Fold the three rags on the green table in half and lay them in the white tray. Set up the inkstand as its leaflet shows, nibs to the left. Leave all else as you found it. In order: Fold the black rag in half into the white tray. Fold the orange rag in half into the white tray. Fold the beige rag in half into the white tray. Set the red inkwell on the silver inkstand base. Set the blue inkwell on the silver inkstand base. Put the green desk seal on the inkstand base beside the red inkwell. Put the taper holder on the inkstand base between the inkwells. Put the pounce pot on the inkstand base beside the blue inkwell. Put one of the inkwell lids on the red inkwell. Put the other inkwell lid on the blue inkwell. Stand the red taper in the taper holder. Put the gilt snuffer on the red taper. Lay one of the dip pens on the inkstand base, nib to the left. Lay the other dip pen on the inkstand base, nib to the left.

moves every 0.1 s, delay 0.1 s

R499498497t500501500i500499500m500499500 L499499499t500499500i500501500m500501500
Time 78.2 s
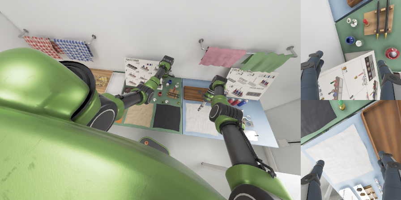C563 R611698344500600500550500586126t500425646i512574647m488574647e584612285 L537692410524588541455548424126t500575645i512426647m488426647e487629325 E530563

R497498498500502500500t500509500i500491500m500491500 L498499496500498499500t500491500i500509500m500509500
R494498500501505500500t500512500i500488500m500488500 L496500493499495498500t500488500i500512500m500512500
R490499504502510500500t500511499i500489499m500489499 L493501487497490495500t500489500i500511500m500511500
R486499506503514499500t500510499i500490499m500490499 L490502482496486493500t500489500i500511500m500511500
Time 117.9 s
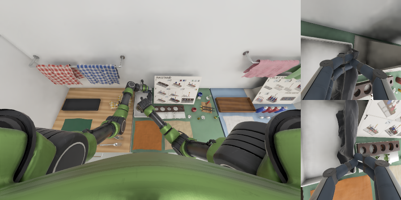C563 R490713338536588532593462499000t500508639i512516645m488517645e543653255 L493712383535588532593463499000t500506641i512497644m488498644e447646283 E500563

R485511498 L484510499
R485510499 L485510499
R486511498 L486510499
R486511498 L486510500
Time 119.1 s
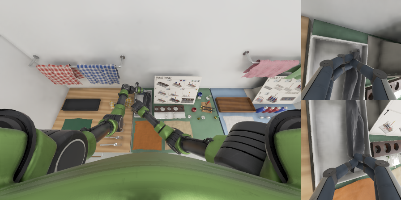C563 R479721338536588532593462499000t500508639i512516645m488517645e536651260 L481720383535588532593463499000t500506641i512497644m488498644e443645285 E500563

hold
hold
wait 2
R499502498 L499501499
R497504498 L497503499500500499500
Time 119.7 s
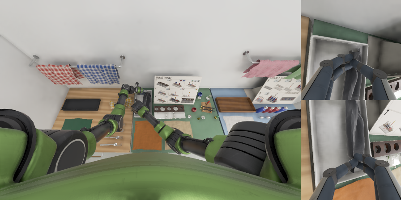C563 R479721338536588532593463499000t500508639i512516645m488517645e536651260 L481720383535588532593463499000t500506641i512497644m488498644e443645285 E500563

R493506498 L493506500
R491508499500500499500 L491507500
R489510499 L489509500501500499500
R489510499 L489509499
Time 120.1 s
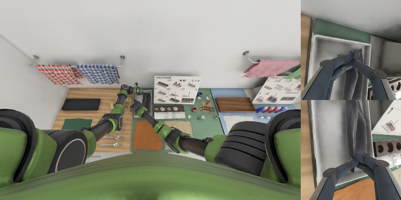C563 R476723338537587532592462499000t500508639i512516645m488517645e534651261 L479722384536588532593462499000t500506641i512497644m488498644e443644287 E500563

R489510498 L489509499501500499500
R490510498500500500500 L490508499500500499500
R491508498 L490507499
R492507498 L491506500
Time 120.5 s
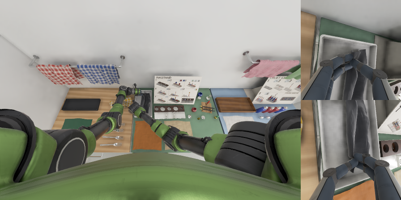C563 R473726338537587532592461499000t500508639i512516645m488517645e531649264 L475726383537587532592461499000t500506641i512497644m488498644e441643289 E500563

R492506499 L492506500
R492506499500500500500 L493505500
R494506499 L494504499
R496504498 L495503499
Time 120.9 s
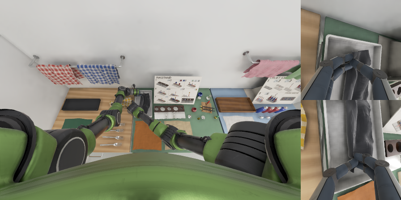C563 R470729338537587532592461499000t500508639i512516645m488517645e528648266 L473728384537587532592461499000t500506641i512497644m488498644e440642292 E500563

R498502498
hold
hold
hold
R502496499499500501500 L502494500500500501500
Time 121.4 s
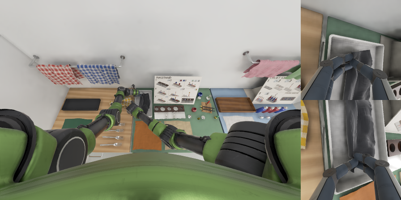C563 R469730338537587532592461499000t500508639i512516645m488517645e527647266 L472729383537587532592461499000t500506641i512497644m488498644e439641293 E500563

R504490499497501503500 L504489500499500503500
R506482499495502505500 L507481500498501505500
R509476499493503507500 L509476499497501506500
R510473499492503508500 L510472499497501507500
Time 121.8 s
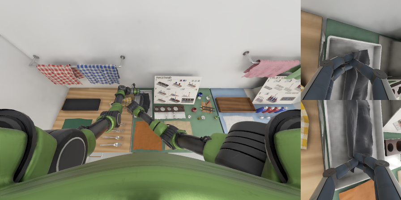C563 R470726338535589528593464499000t500508639i512516645m488517645e529648266 L473725384534589530593464499000t500506641i512497644m488498644e440642290 E500563

R511472500492503508500 L510471500497501508500
R508472500492502508500 L509471500497501508500
R506472500493502507500 L506472500497501508500
R500473499495502507500 L501473499498500508500
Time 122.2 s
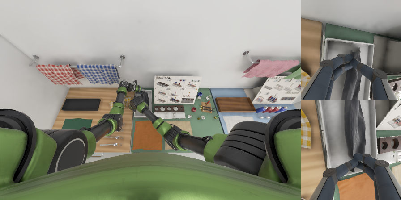C563 R473717338527595518596473499000t500508639i512516645m488517645e533650265 L475716384527593527596473499000t500506641i512497644m488498644e442644286 E500563

R494473499497501507500 L494473499499500508500
R490474499499500507500 L490473499499500508500
R488474499500500508500 L488473499500500508500
R488474499500500508500 L488474499500500508500
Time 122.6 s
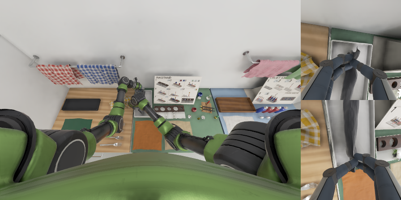C563 R470708338518597515598481499000t500508639i512516645m488517645e534650265 L473707384518595525598482499000t500506641i512497644m488498644e443645284 E500563

R487475499500500508500 L487476499500500508500
R484482499500500507500 L483482499500500507500
R479490499500500506500 L478490499500500506500
R475497499500500505500 L474497499500500505500
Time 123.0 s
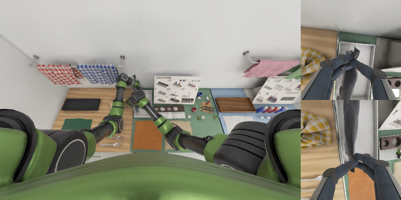C563 R465700339510598515600490499000t500508639i512516645m488517645e534650265 L468700384510596525599490499000t500506641i512497644m488498644e443646283 E500563

R473499499500500505500 L471500499500500505500
R473501498500500505500 L471501499500500505500
R474501498500500505500 L472501499500500505500
R477503499500500504500 L476503499500500505500
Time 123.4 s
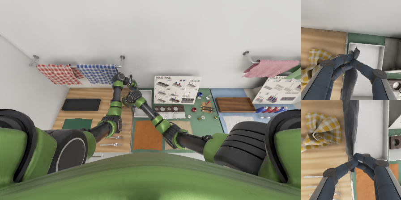C563 R456700339504599515600496499000t500508639i512516645m488517645e531649267 L459700384505597525600496499000t500506641i512497644m488498644e442646283 E500563

R481505499500500504500 L480505499500500505500
R489509499500500504500 L488509499500500504500
R497512498 L496512499500500503500
R502515498500500503500 L501515499500500503500
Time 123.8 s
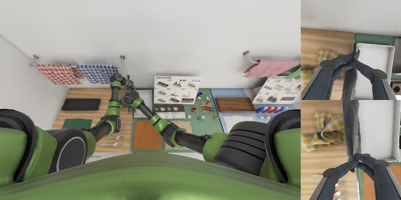C563 R450703339500599515600500499000t500508639i512516645m488517645e528647269 L452703384500597525600500499000t500506641i512497644m488498644e440646283 E500563

R504515498 L503515499
R503511499 L502511499i500517491
hold
hold
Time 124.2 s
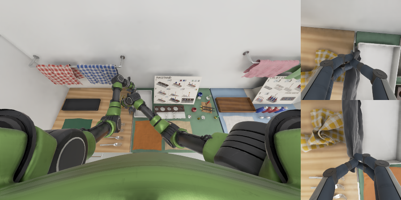C563 R450707339498599515600502499000t500508639i512516645m488517645e529648268 L452708384498597525600503499000t500507641i512497644m488498644e440646284 E500563

L501499499m500515492
hold
hold
R502499498 L502499499
R507502499500500501500 L506502499500500501500
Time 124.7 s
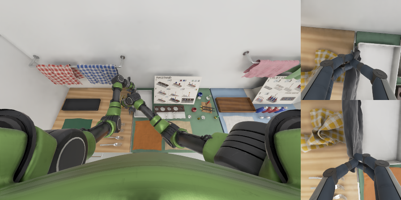C563 R450708339498599515600502499000t500508639i512516645m488517645e529648268 L452708384498597525600503499000t500507641i512497644m488498644e441646284 E500563

R513505499500500502500 L511505499
R517507499 L515507500500500502500
R519508498501500502500 L517508500
R519508498 L518508499501500502500
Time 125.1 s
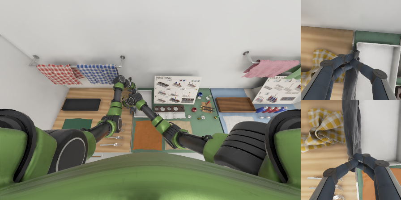C563 R454709339496599515600504499000t500508639i512516645m488517645e532649267 L455709384497597525600503499000t500507641i512497644m488498644e442646284 E500563

R519508498500500502500 L517508499501500502500
R520508499 L517508499501500502500
R519508499500500502500 L516508499500500502500
R519509499500500502500 L516508499500500502500
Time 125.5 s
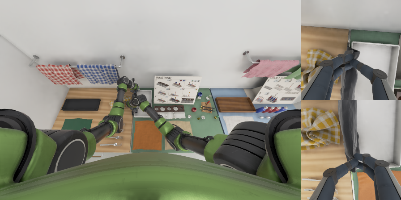C563 R459712339494599515600506499000t500508639i512516645m488517645e536650264 L461712384495597525600506499000t500507641i512497644m488498644e444646284 E500563

R518508499 L516508499500500502500
R517509498500500502500 L515508499500500502500
R516509498500500502500 L514509499500500502500
R515509498500500503500 L513508499501500502500
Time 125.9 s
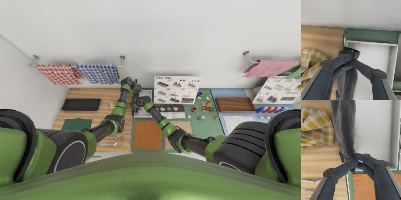C563 R466715339492599515600508499000t500508639i512516645m488517645e539651261 L466715384492597525600508499000t500507641i512497644m488498644e446645285 E500563

R515509499 L513509499501500502500
R515509499500501502500 L512509499501500503500
R515509499500501502500 L512509499
R515509499500500502500 L512509499500500502500
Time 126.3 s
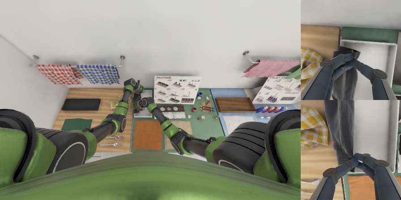C563 R470718338489598515599511499000t500508639i512516645m488517645e542652259 L470719384490596526599511499000t500507641i512497644m488498644e447645285 E500563

R515509498500500503500 L512509499500500502500t500481489
R514508499 L512509499500500503500
R514508499500500503500 L512508499500500503500
R513508499500500503500 L511508499500500503500
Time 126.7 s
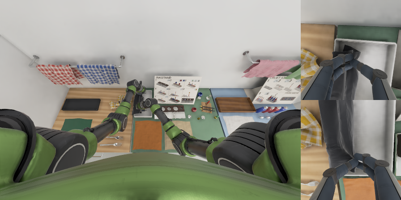C563 R475722338486598515599514499000t500508639i512516645m488517645e545653257 L474722383487596525599514499000t500507641i512497644m488498644e450644287 E500563

R512508498500500503500 L511508499500500503500
R512508499501500503500 L511508499501500503500
R512508499501500503500 L510507500501500503500
R510507499 L509506500
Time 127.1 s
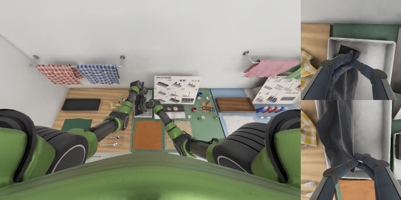C563 R479725338483597515598517499000t500508639i512516645m488517645e546653256 L478725383483595525598517499000t500507641i512497644m488498644e452643289 E500563

R508505498500500502500 L507505499500500502500
hold
R502501499
hold
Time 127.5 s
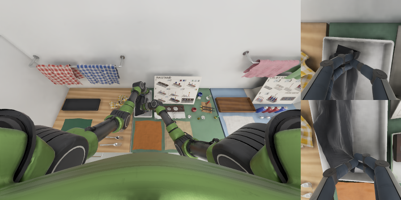C563 R482727338480597515598520499000t500509639i512516645m488517645e547653255 L480727383481595525598520499000t500507641i512497644m488498644e453642290 E500563

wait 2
R501500498 L501500499
R503501498 L503501499
R505503498 L505503499
R507504499500500501500 L506504500500500501500
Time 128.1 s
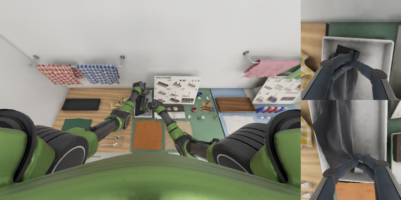C563 R483727338480597515598520499000t500509639i512516645m488517645e547653255 L480728383481595525598520499000t500507641i512497644m488498644e454642290 E500563

R507505499 L506505500
R508505499500500501500 L507504500
R506504499500500501500 L506504499500500501500
R505503499 L504503499
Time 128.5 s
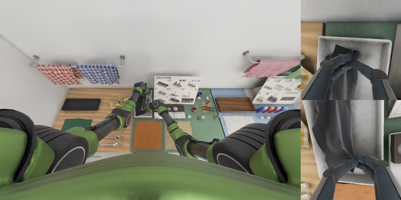C563 R485729338479597515598521499000t500509639i512516645m488517645e548653254 L482729383480595525598521499000t500507641i512497644m488498644e455640292 E500563

hold
L501500499
hold
hold
hold
